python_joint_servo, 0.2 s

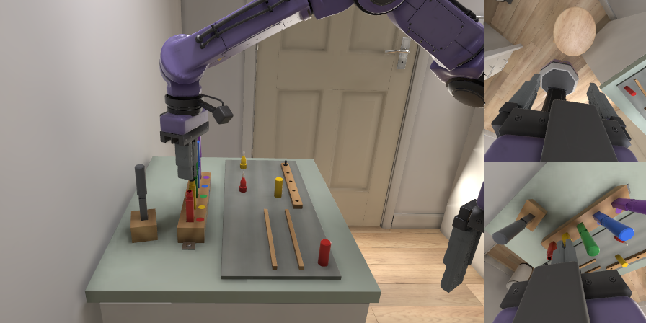R joints 129 17 -30 68 36 -71 39, 539 -533 112, 0 0 -100, -85 -52 0, 4. L joints 142 -4 40 91 -5 -69 67, 475 -7 165, 0 0 -100, 0 -100 0, 94. Torso joints 693. Camera 834 57 421, -54 -74 -40, -82 58 3
right.servo_j([2.247, 0.292, -0.530, 1.193, 0.620, -1.246, 0.678])
right.gripper.move(0.004)
left.servo_j([2.485, -0.066, 0.692, 1.584, -0.086, -1.211, 1.168])
left.gripper.move(0.094)
torso.move(0.693)

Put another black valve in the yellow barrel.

right.servo_j([2.244, 0.293, -0.529, 1.192, 0.620, -1.245, 0.677])
right.gripper.move(0.016)
left.servo_j([2.484, -0.066, 0.692, 1.583, -0.086, -1.212, 1.168])
